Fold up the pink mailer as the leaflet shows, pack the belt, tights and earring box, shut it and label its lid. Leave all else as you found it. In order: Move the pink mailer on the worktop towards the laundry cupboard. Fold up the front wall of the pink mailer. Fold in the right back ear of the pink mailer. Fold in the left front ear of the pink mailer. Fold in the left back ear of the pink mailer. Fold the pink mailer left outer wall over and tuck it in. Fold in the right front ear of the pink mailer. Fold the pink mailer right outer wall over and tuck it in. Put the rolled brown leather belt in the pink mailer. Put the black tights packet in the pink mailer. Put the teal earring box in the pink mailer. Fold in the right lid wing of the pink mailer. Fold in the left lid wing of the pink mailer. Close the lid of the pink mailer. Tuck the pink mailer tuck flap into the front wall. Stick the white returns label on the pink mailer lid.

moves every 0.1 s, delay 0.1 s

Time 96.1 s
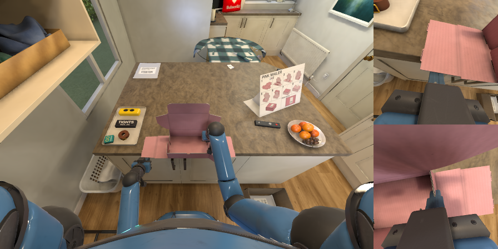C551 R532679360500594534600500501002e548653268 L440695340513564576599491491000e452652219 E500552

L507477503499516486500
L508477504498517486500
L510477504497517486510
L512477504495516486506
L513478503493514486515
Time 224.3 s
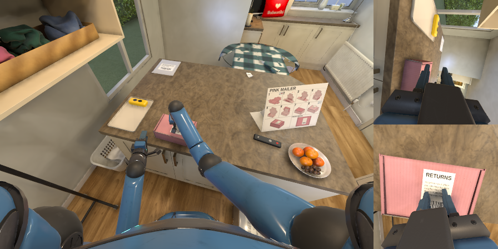C551 R486675384500597525600500500032e523630300 L437656358492526596508404526030e446654223 E500552

R497493490 L493498504
R494492481
R492497474
R495506482
R498513494
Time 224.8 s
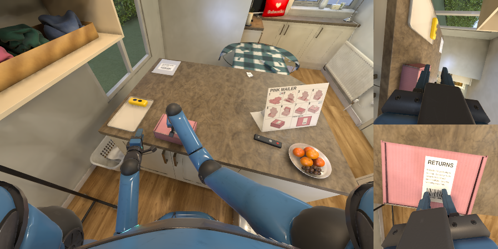C551 R484674375500597524600500501032e523635294 L435655359492526596508404526030e447654224 E500552

R500511500
R500505501
R500498501
R501487500
R505470498502500500500
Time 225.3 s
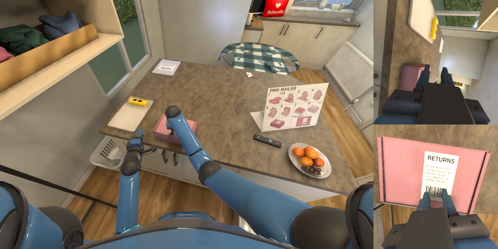C552 R484674374500597524600500501032e523635293 L435655359492526596508404527030e447654223 E500552

R511460493503500500500
R523466485503500500500
R534475479504500500500
R540481476505500500500
R541483476506500501500
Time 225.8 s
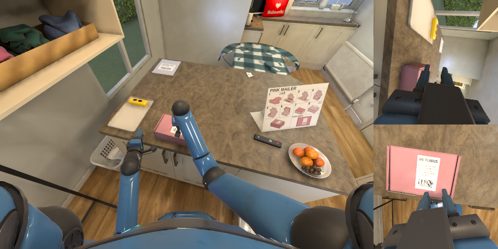C552 R495657367500595531600500501032e528639289 L436655359492526596508404527030e447654224 E500552

R540484476508500501500
R540484476510500501500
R541484475510500501500
R538486476509500500500
R524491485505500500500
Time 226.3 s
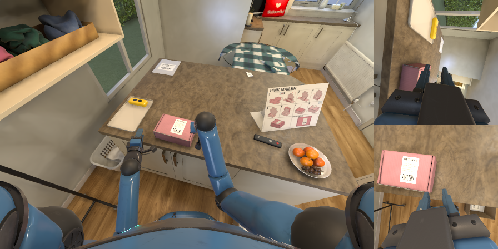C552 R519647353497588548600503502032e542651271 L435655359492526596508404527030e447654224 E500552

hold
R500501501500500499500
R499501501
hold
hold
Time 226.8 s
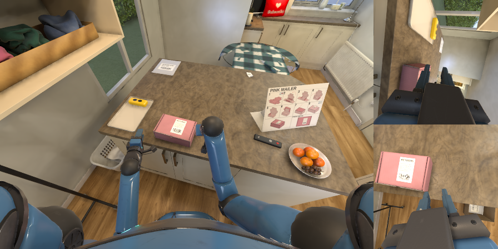C552 R521647351497587549600502502032e543652269 L436655358492526596508404527030e447654223 E500552

hold
L501499498
R501499499 L501499498
hold
hold
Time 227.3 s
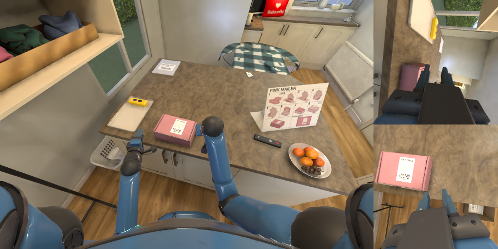C552 R521647351497587549600502502032e543652269 L436655358492526596508404527030e447654223 E500552

hold
hold
hold
hold
hold
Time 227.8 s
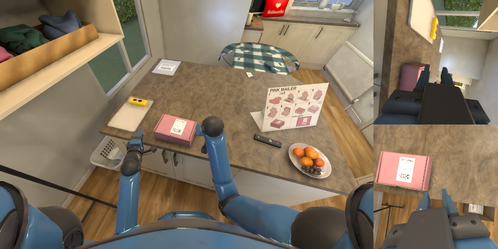C552 R521647351497587549600502502032e543652269 L436655358492526596508404527030e447654223 E500552

hold
hold
hold
hold
hold
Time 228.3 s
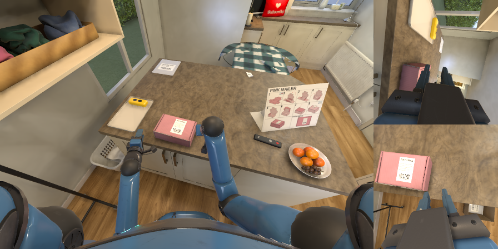C552 R521647351497587549600502502032e543652269 L436655358492526596508404527030e447654223 E500552

done
